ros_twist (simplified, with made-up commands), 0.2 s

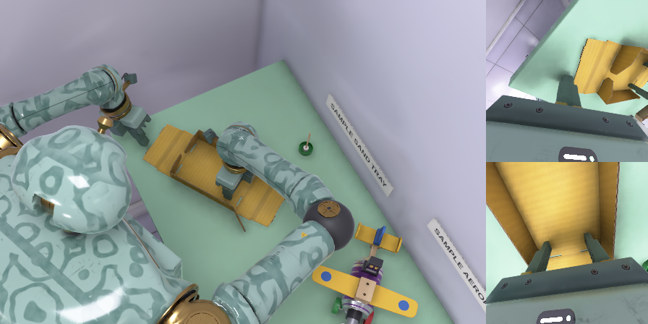R 413 -18 14, 0 0 -100, 99 17 0, 64. L 352 228 17, 8 -39 -92, 17 -90 39, 0. Base. Camera -59 -370 1383, 35 25 -90, 64 -77 3

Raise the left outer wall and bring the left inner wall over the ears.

right_twist: {linear: {x: 0.000, y: 0.000, z: 0.000}, angular: {x: 0.00, y: 0.00, z: 0.00}}
right_gripper: {position: 0.064}
left_twist: {linear: {x: 0.023, y: 0.018, z: 0.026}, angular: {x: 0.38, y: 0.08, z: -0.02}}
left_gripper: {position: 0.012}
cmd_vel: {linear: {x: 0.000, y: 0.000}, angular: {z: 0.00}}
